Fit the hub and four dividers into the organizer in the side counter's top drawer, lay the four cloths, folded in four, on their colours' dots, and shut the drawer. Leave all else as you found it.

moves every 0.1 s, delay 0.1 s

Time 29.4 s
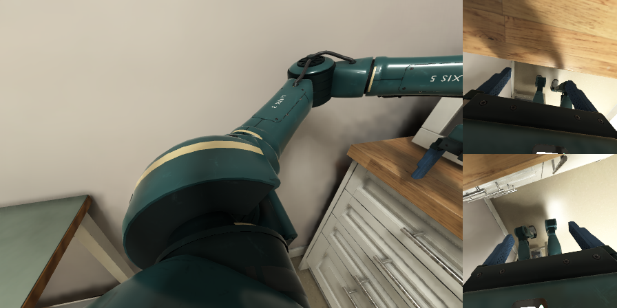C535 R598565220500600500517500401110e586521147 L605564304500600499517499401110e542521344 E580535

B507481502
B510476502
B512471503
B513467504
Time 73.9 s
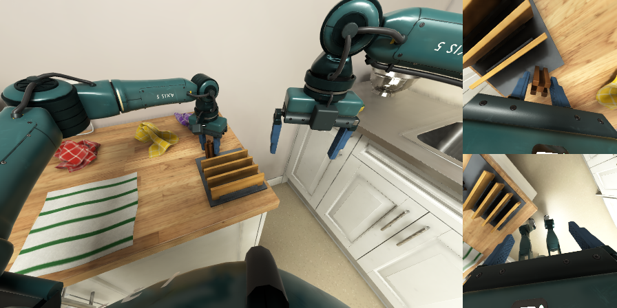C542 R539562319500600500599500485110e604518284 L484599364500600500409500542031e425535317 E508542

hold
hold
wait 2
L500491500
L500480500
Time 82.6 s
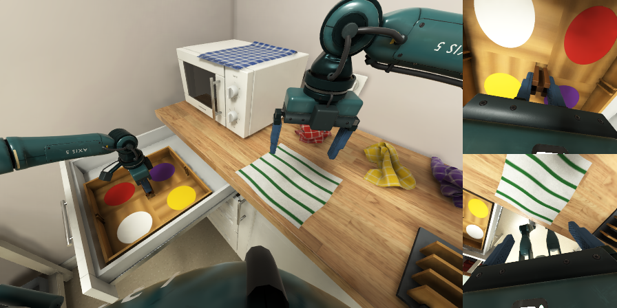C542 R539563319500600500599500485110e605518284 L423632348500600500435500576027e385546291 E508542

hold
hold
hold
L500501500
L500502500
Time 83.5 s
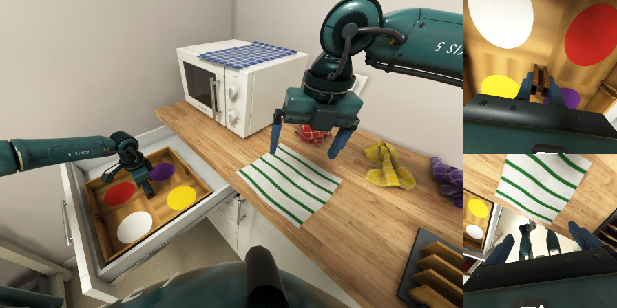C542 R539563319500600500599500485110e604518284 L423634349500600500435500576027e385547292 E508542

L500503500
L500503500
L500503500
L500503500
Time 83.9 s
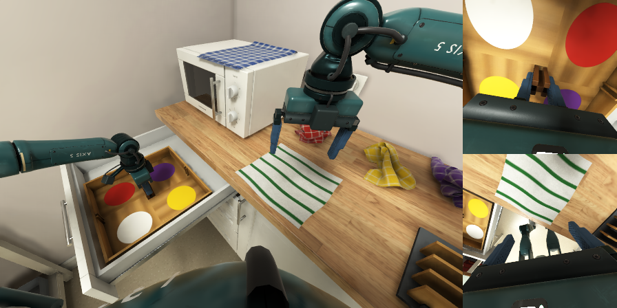C542 R539563319500600500599500485110e604518284 L423636349500600500435500576027e385548292 E508542

L500505500
L500500500
hold
hold
hold
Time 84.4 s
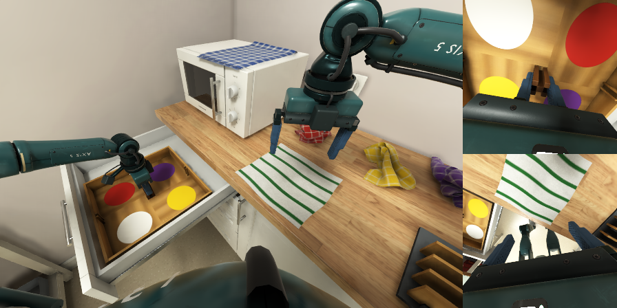C542 R539563319500600500599500485110e604518284 L423636349500600500435500576027e385548292 E508542

hold
hold
hold
L500502500
L500503500
L500504500
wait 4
L501504500
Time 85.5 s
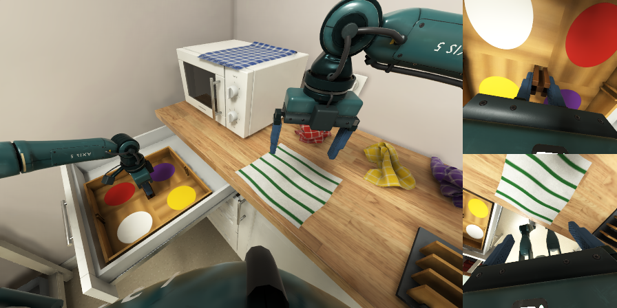C542 R539563319500600500599500485110e604518285 L423636349500600500435500576027e385548292 E508542

L500504499
hold
L499503499
L499503500
L499504501
hold
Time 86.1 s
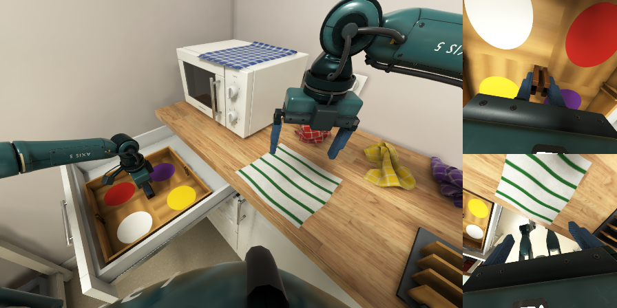C542 R539562319500600500599500485110e604518285 L422636349500600500435500576027e385548292 E508542

hold
L500504501
L501504502
L501503501
hold
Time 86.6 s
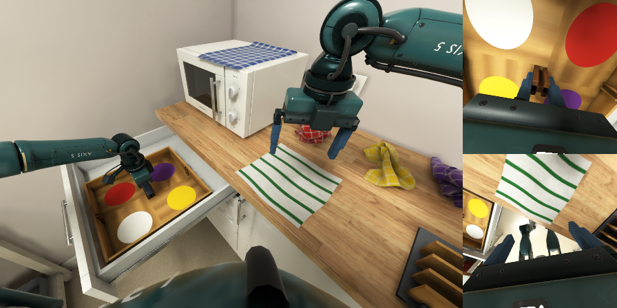C542 R539562319500600500599500485110e604518285 L423636349500600499435500576027e386548293 E508542

L502503500
hold
L502504499
L502503498
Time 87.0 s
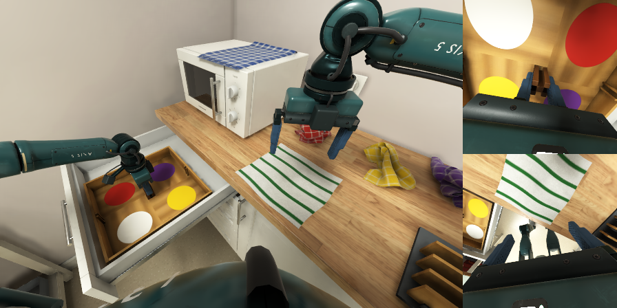C542 R539562319500600500599500485110e604518285 L423636349499600500435499576027e386548292 E508542

L501503498500500499500
L501503498
L501502499
L501502499
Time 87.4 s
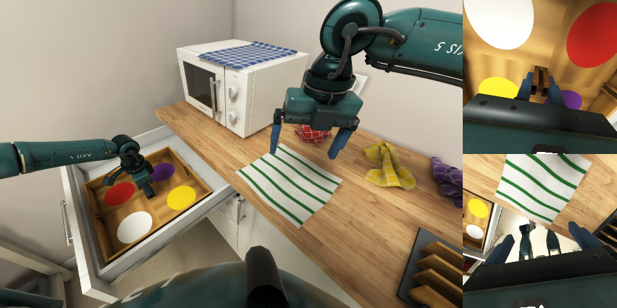C542 R539562319500600500599500485110e605518284 L423636348500600500434500575027e385548292 E508542

L501503499500500500500
L500504500
L500504500500500500500
L500504500
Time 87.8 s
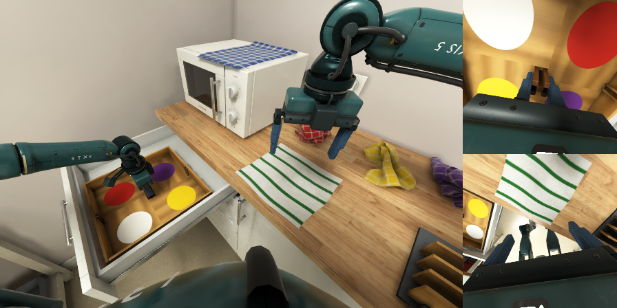C542 R539562319500600500599500485110e604518284 L423638348500600501434499575027e386549292 E508542

L500506500
L500507500
L500508500
L499508499
L499509499
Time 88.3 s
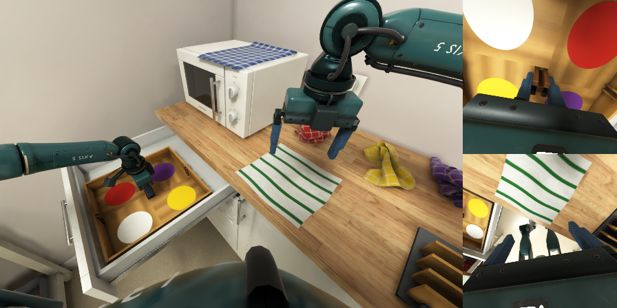C542 R539563319500600500599500485110e604518285 L423638349500600501434499575028e386549293 E508542

hold
L499508498499500500500
hold
L499508498498500500500
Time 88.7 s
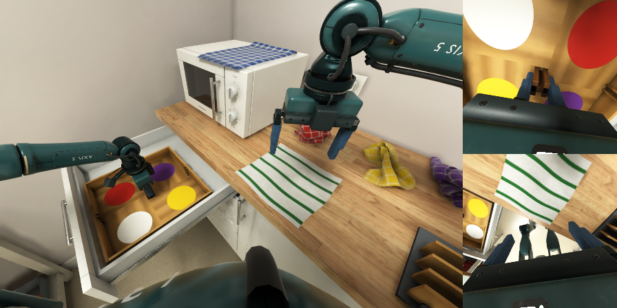C542 R539563319500600500599500485110e604518285 L423638349501600501434500575028e385549292 E508542

L500501501500500500500
hold
hold
R500500500
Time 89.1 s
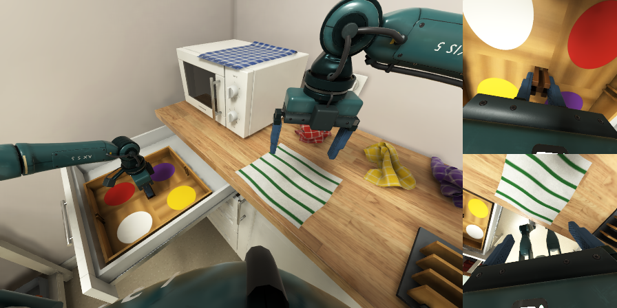C542 R539562319500600500599500485110e605518285 L423638349501600500434500575027e386549292 E508542

hold
hold
L500500501
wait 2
L500499501
hold
L500499500
L500499500
L500499500
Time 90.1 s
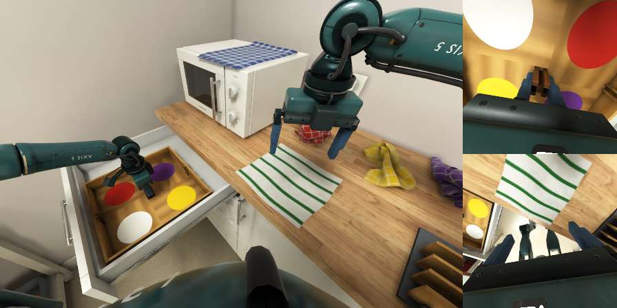C542 R539563319500600500599500485110e605518284 L423638349500600501434500575027e385549292 E508542

hold
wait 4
L501500501
hold
hold
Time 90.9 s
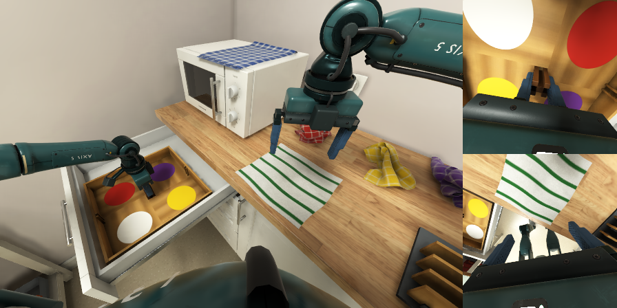C542 R539563319500600500599500485110e605518285 L423637349500600500434500575027e385549292 E508542

L501502500
L501504500
L501507500
L501508501
L500511501
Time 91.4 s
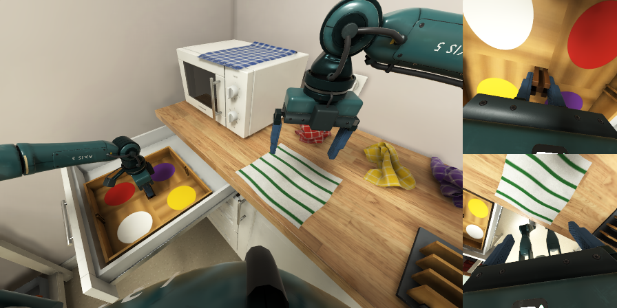C542 R539563319500600500599500485110e604518285 L423638349500600500434500575027e386549292 E508542

L500512500
L499511500
L499511499
L499512499
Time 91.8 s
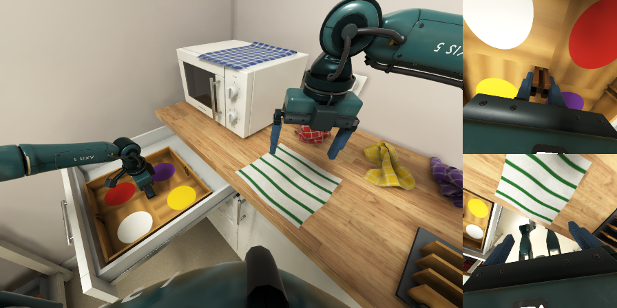C542 R539563319500600500599500485110e604518285 L423639349501600501434500575028e386550293 E508542

L499511499
L499510499
hold
hold
hold
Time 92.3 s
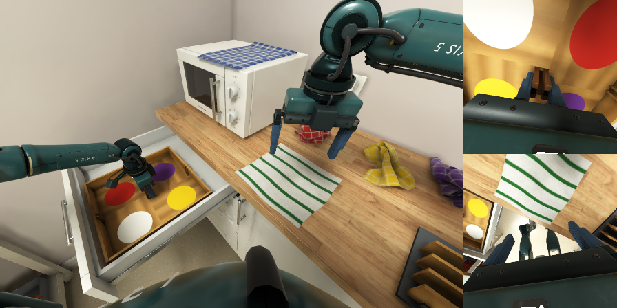C542 R539563319500600500599500485110e604518285 L423640350501600501434500575028e386550293 E508542

L500501501500500500500
hold
hold
hold
L500500500500500500500
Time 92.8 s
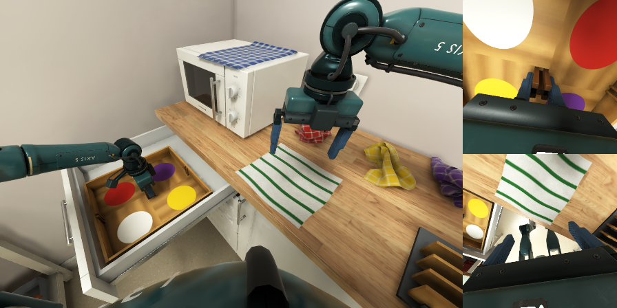C542 R539562319500600500599500485110e604518285 L423640349501600501434500575027e386550293 E508542

hold
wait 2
L500500500500500500517
hold
hold
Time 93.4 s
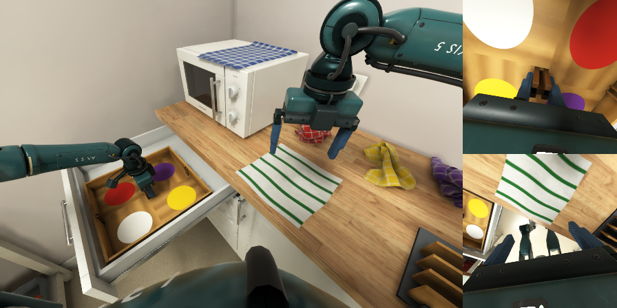C542 R539562319500600500599500485110e605518284 L423640349501600500434500575032e386550293 E508542

hold
hold
hold
L499495499
L498488499
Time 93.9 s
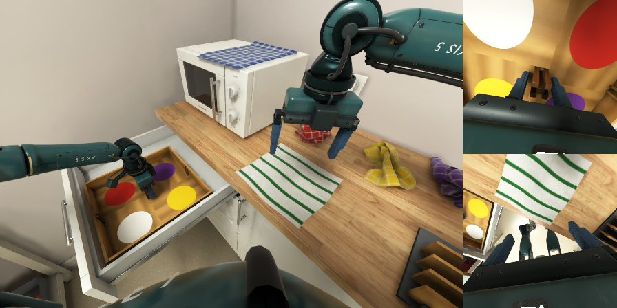C542 R539563319500600500599500485110e604518284 L423639349501600500434500575044e386550292 E508542

L499474500
L500463500
L501457500
L502457499500501501497
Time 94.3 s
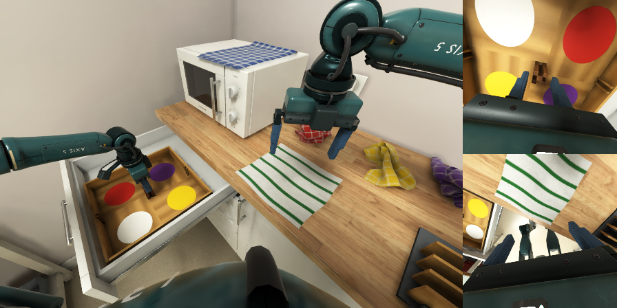C542 R539563319500600500599500485110e604518285 L423625349501600501434500575044e383545289 E508542

L504456498499502501500
L507457497499503501497
L511459496499505501500
L515461495499506501500
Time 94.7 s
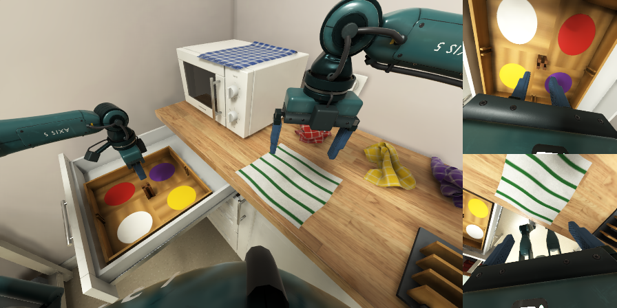C542 R539563319500600500599500485110e605518284 L426607347499600500438500579038e382540287 E508542

L520464494499508500500e503486503
L525467493500509500495
L527467492500510500500
L528466492500510500500
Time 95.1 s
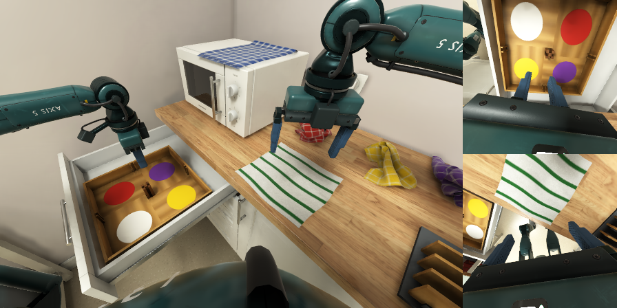C542 R539562319500600500599500485110e604517284 L436591344499600500449499586033e384534290 E508542

L527466492499510500500
L526468493499510500496
L521475494500508500500
L514483496500505500500
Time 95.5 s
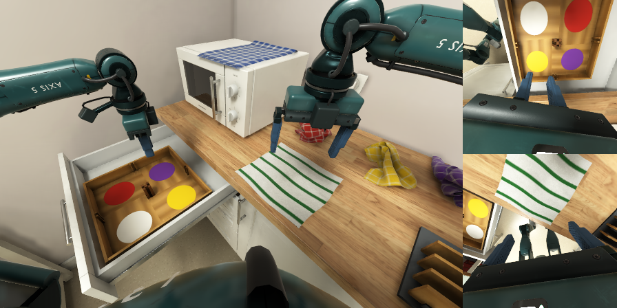C542 R539562319500600500599500485110e604517284 L446578341499600500461499592029e388529294 E508542

L507491498
hold
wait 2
B500500498
B500500493
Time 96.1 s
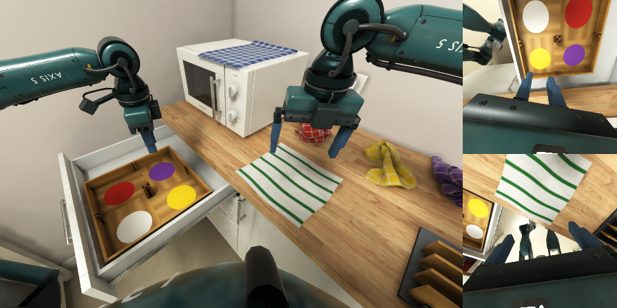C542 R539562319500600500599500485110e604518284 L448576341499600500463500593029e389528295 E508542

B500500485
B500500475
L501500500500501500500 B500500467
B500500459
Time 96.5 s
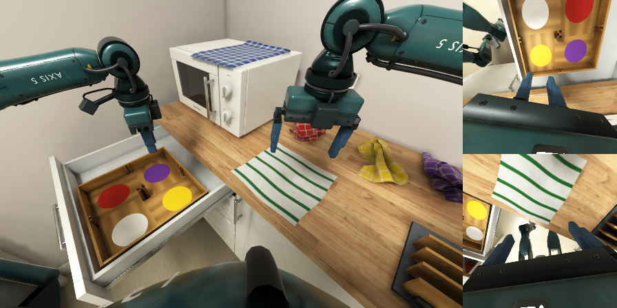C542 R539562319500600500599500485110e605517283 L448576341499600500463500593029e390529296 E508542

B500500452
B499500445
B499500440
B500500434
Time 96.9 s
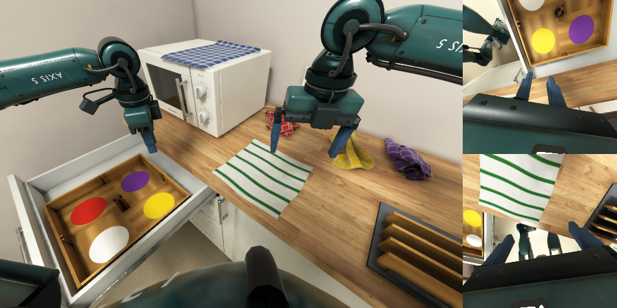C542 R539562319500600500599500485110e604517284 L448576341499600500464500593029e389529295 E508542

B500500428
B500500424
B499500420
B499500419
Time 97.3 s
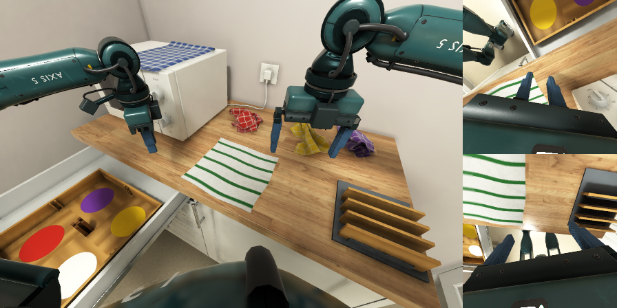C542 R539562319500600500599500485110e605517284 L448576341499600500464500593029e389528295 E508542

B500500416
B500500416
B500500417
B499500416
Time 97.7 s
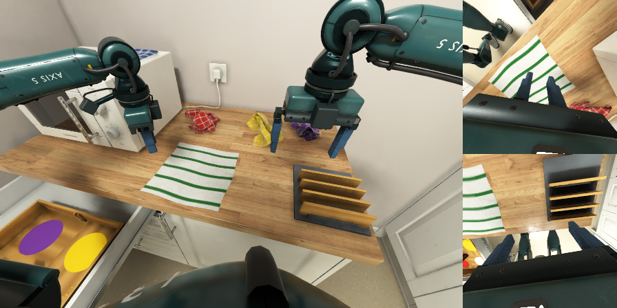C542 R539562319500600500599500485110e606518281 L448576341499600500464500593029e391528298 E508542

B499500418
B500500421
B500500425
B500500427
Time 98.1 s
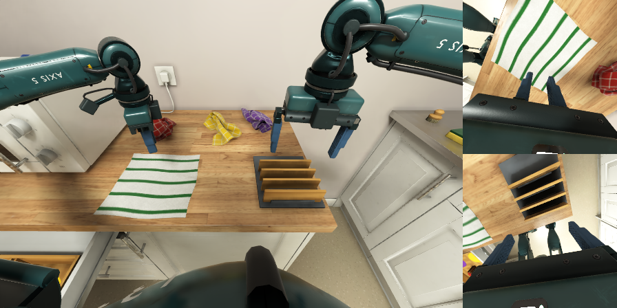C542 R539562319500600500599500485110e606518282 L448576341499600500464500593029e391529298 E508542

B499500432
B500500439
B500500445
B500500452
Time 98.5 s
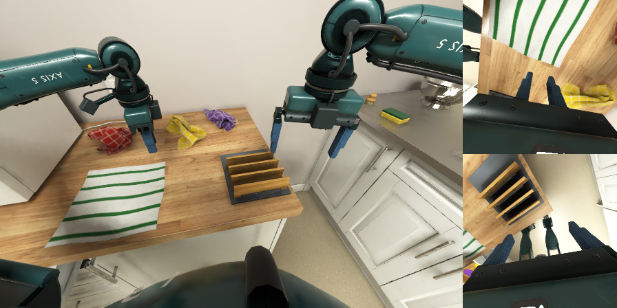C542 R539562319500600500599500485110e604518284 L448576341499600500464500593029e389529295 E508542

B500500459
B500500467
B500500475
B500500484
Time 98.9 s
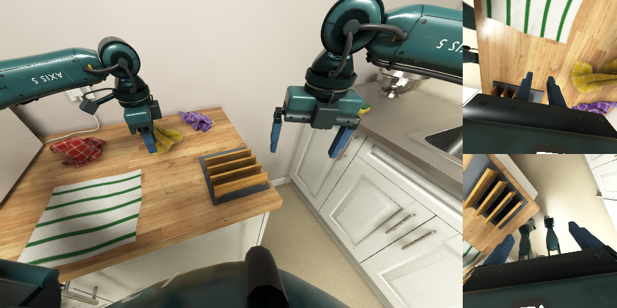C542 R539562319500600500599500485110e605518284 L448576341499600500464500593029e389529296 E508542

B500500492
hold
hold
R506500497 L510501497
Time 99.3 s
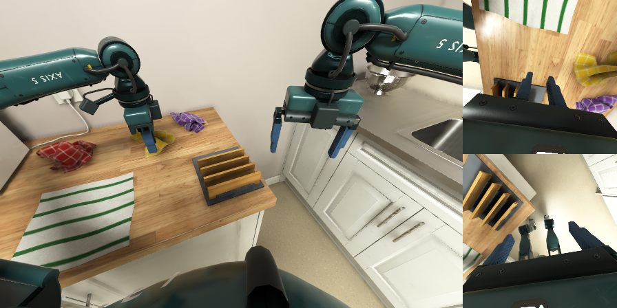C542 R539562319500600500599500485110e604518284 L448576341499600500464500593029e389529295 E508542

R514500494 L522502494
R523500490 L534503491
R528500488 L542504489
R529500487 L545504489500500499500
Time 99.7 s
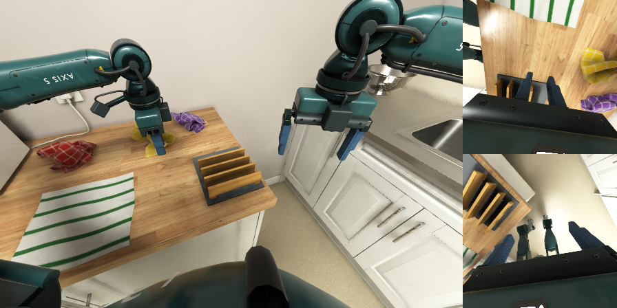C542 R544562317500600500599500485110e609519281 L456576338499600500464500593029e393528299 E508542

R529500487 L545504489
R529500487 L545504488e530494519
R529500487 L546504488e532492518
R529500488 L544506489
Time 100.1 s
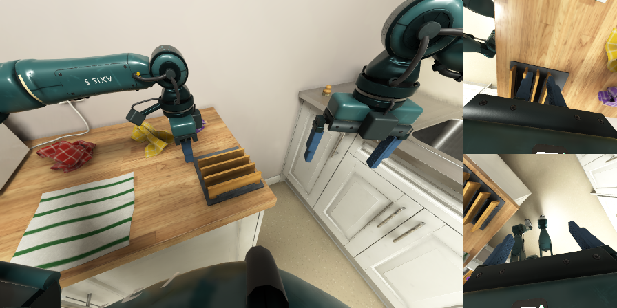C542 R558562310500600500599500485110e621522269 L478578333499600500464500593029e408525309 E508542

R529500487 L544510490500500499500
R529500487500499499500e516504473 L543514492
R528500488 L542516493
R523500490 L532514495
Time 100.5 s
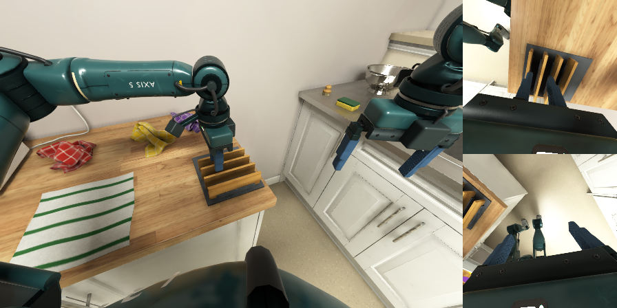C542 R571562305500600501599500486110e628525257 L496583328500600500464500593029e424527316 E508542

R515500493 L522510497
R507500497 L511506498
hold
hold
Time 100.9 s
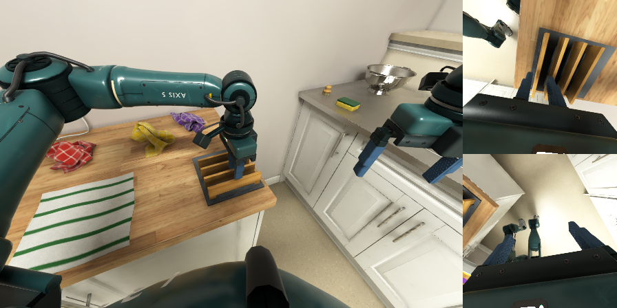C542 R576562302500600501599500486110e629526254 L504587327500600500464500593029e430528318 E508542

R500500500
L500500500
L500504499
L500509499500499500500
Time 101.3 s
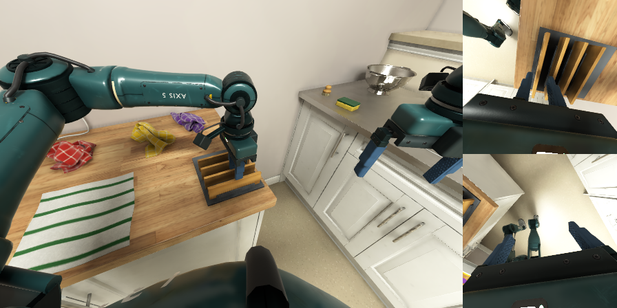C542 R576562302500600500599500486110e630526254 L505587327500600500464500593029e430528318 E508542

L500515499
L500519499
L500521499
L500520499
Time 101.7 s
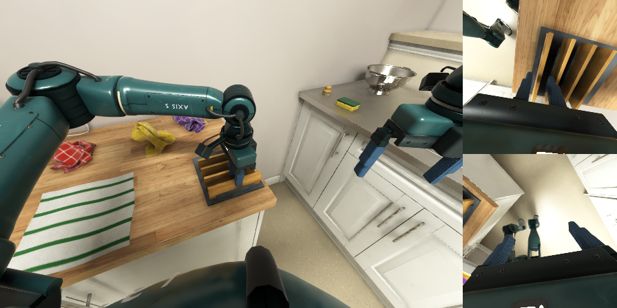C542 R576562302500600500599500486110e630526254 L504595327500600500463500593029e430532318 E508542

L500517499
L500511500
L500506500
hold
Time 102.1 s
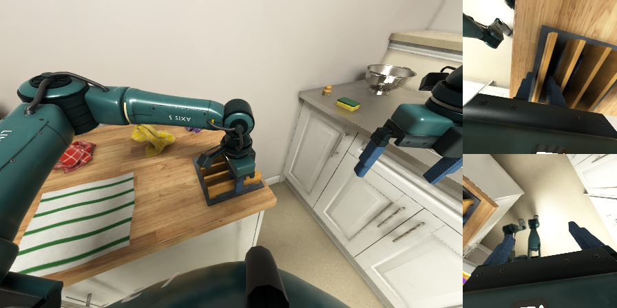C542 R576562302500600500599500486110e630526254 L505600326500600500463500593029e430534319 E508542

hold
hold
L500500500500500500470
hold
hold
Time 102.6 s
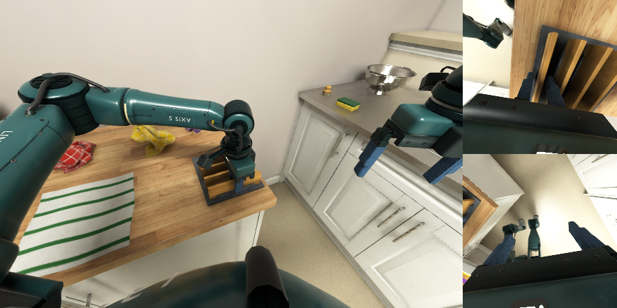C542 R576562302500600500599500486110e630526254 L504600326500600500463500593017e430535319 E508542

hold
hold
hold
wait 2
L500490500
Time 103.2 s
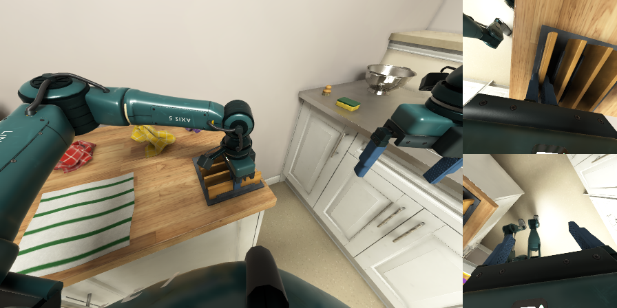C542 R576562302500600500599500486110e630526254 L504600326500600500463500593007e430535319 E508542

L500478500
L500466500
L498461500
L493464502500504500500
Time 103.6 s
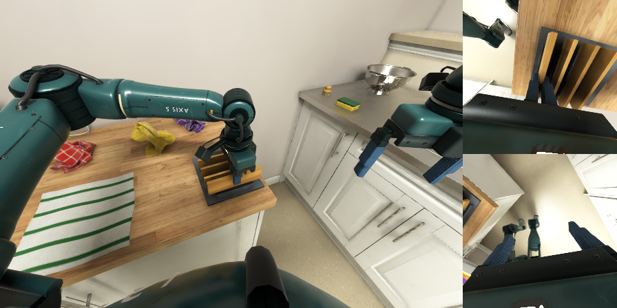C542 R576562302500600500599500486110e630526254 L504590326500600500463500593007e429529318 E508542

L487471504500508500500
L480480506500512500500
L475485508500515500500
L473488508500516501500e478496492
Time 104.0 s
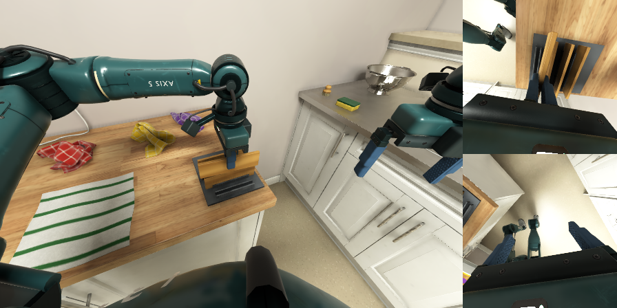C542 R576562302500600500599500486110e630526254 L498579328500600500476500597007e422526315 E508542

L473489508500517501500e478495491
L473492507500517500500
L473494507500517500500
L473496506500516501500
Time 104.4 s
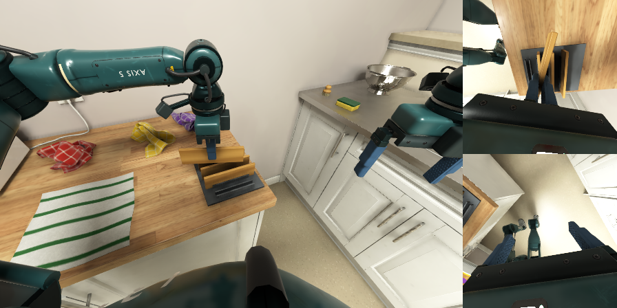C542 R576562302500600500599500486110e630526254 L486575332501600500500500600007e412525311 E508542

L474498506500516501500
L474499506500516500500
L474500506499517500500
L474500506499517501500
